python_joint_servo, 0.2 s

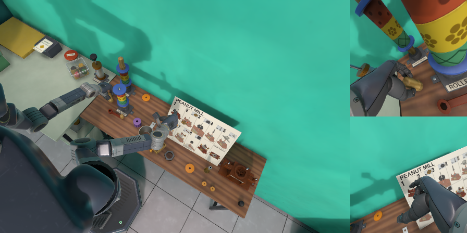R joints -63 43 112 88 22 -46 -20, 561 -159 241, 48 59 -65, 78 -63 -1, 62, tips 15 -5 124, 15 99 126, 6 44 74, -10 40 66, -21 39 60. L joints 39 23 -54 51 9 -30 17, 551 260 63, 0 0 -100, -100 -9 0, 29, tips 15 -23 125, 24 -67 126, 6 -67 125, -10 -40 66, -22 -39 60. Torso joints 833. Base. Camera 115 -370 1245, 41 14 -90, 50 -86 9
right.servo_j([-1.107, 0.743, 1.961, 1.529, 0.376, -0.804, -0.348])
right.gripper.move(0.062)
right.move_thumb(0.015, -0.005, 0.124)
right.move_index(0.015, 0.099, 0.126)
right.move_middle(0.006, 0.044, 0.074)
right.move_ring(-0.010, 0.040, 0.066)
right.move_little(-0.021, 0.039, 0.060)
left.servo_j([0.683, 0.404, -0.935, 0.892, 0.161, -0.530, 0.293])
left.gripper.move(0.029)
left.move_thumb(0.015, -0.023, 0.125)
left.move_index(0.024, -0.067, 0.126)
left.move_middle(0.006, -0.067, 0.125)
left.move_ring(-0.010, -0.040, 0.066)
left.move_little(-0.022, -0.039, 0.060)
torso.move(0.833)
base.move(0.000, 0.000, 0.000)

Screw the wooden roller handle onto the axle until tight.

right.move_thumb(0.015, -0.006, 0.125)
right.move_middle(0.006, 0.043, 0.074)
right.move_little(-0.021, 0.039, 0.059)
left.servo_j([0.674, 0.406, -0.933, 0.873, 0.159, -0.513, 0.298])
left.gripper.move(0.012)
left.move_thumb(0.015, -0.024, 0.125)
left.move_index(0.024, -0.062, 0.126)
left.move_middle(0.006, -0.062, 0.125)
left.move_little(-0.021, -0.039, 0.059)
